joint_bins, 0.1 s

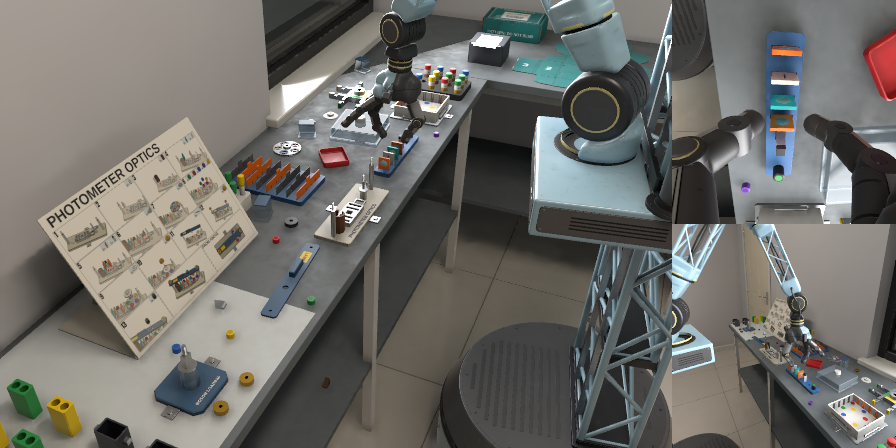R joints 21 26 -7 128 9 24 -25, 513 -232 88, 4 -1 -100, 98 -18 4, 38, tips 0 -32 176, 30 124 157, 0 30 178, -30 124 157. Torso joints 493. Base. Camera 255 1297 888, 22 -79 -58, -97 -25 -1

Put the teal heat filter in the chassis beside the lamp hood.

128 129 128 128 128 126 128 63 128 128 128 128 128 128 128 128 128 128 128 128 128 128 128 128
